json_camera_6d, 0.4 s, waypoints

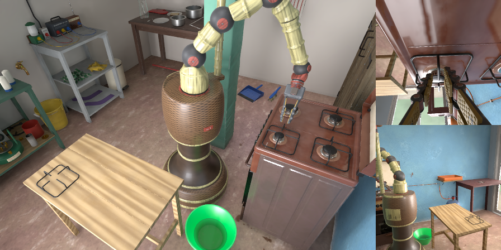R 516 -31 1213, -28 96 5, 87 28 -41, 24. Base. Camera 1658, -4 -75 -66
{"arm": {"position": [0.516, -0.031, 1.213], "rotation": [0.403, 0.068, 0.913, 0.871, 0.278, -0.405], "gripper": 0.024}, "base": [0.000, 0.000, 0.000]}

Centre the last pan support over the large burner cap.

{"arm": {"position": [0.465, -0.034, 1.168], "rotation": [0.437, 0.084, 0.896, 0.840, 0.319, -0.439], "gripper": 0.024}, "base": [0.000, 0.000, 0.000]}
